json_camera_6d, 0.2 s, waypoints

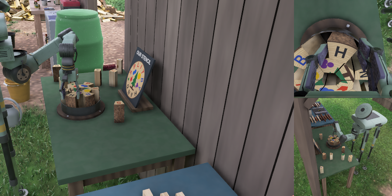R -403 -14 1465, -5 89 45, -100 -5 -1, 65. Base. Camera 775, 4 -90 -44
{"arm": {"position": [-0.403, -0.014, 1.465], "rotation": [-0.015, 0.447, -0.894, -0.999, -0.050, -0.008], "gripper": 0.065}, "base": [0.000, 0.000, 0.000]}

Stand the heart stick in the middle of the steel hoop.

{"arm": {"position": [-0.402, -0.027, 1.460], "rotation": [-0.015, 0.447, -0.894, -0.999, -0.050, -0.008], "gripper": 0.065}, "base": [0.000, 0.000, 0.000]}
